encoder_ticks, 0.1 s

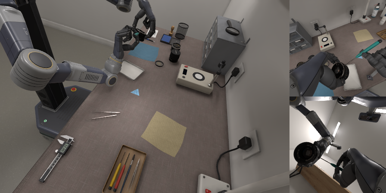R joints 28 70 -122 76 -113 -89 131, 511 14 265, 72 52 47, -65 25 72, 0, tips 18 35 107, 19 54 108, 7 45 64, -10 43 57, -22 42 52. L joints 35 68 -51 100 63 -101 56, 496 107 219, -23 -36 -91, -97 0 25, 55, tips 15 -13 124, 24 -83 125, 6 -84 125, -10 -43 55, -22 -42 51. Torso joints 536. Camera 685 -605 596, -8 65 -75, 94 30 16
2365,2840,660,2913,761,1036,3533,0,18,35,107,19,54,108,7,45,64,-10,43,57,-22,42,52,2444,2824,1470,3183,2760,899,2681,55,15,-13,124,24,-83,125,6,-84,125,-10,-43,55,-22,-42,51,536

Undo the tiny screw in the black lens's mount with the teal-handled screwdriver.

2371,2842,660,2920,763,1039,3532,0,18,40,105,20,48,105,7,45,64,-10,43,57,-22,42,52,2444,2825,1471,3182,2760,899,2681,40,19,-56,111,22,-62,122,6,-63,120,-10,-44,55,-21,-42,51,536
